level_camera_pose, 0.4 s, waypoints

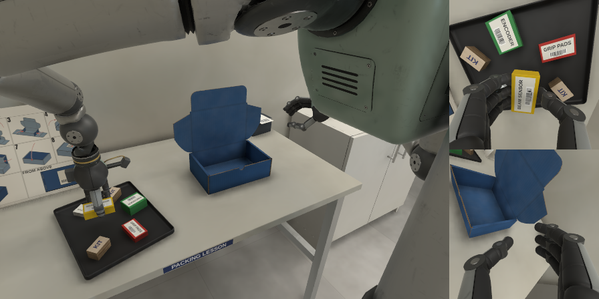R 249 372 927, -79 47 39, 2 -62 78, 37, tips 0 -28 145, 23 26 147, 0 26 147, -23 27 146. L -328 494 575, -3 100 7, 44 8 -89, 37, tips 0 28 144, 23 -27 146, 0 -27 146, -23 -26 147. Base. Camera 577, 1 48 88, 100 -2 0
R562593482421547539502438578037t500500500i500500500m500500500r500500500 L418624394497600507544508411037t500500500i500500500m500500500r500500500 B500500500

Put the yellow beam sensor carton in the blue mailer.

L440618416503599511501511401023t500488497i500506499m500505499r500507499
